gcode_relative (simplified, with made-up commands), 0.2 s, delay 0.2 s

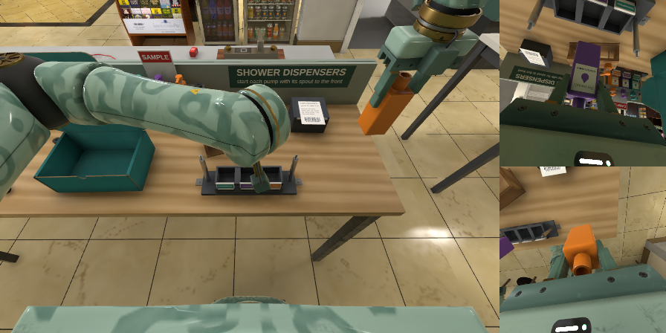R 483 -274 1093, 1 0 -100, 8 -100 0, 47. L 456 4 1031, 68 2 -73, -1 100 1, 47. Base. Head 0 55. Camera 143 -1 1350, 57 0 -82, 0 -100 0

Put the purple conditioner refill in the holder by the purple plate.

T1 G91 G1 X0.0 Y0.0 Z0.0 A0.0 B0.0 C0.0 S36.8
T2 G91 G1 X0.0 Y0.1 Z-28.3 A0.0 B0.0 C0.0 S36.7
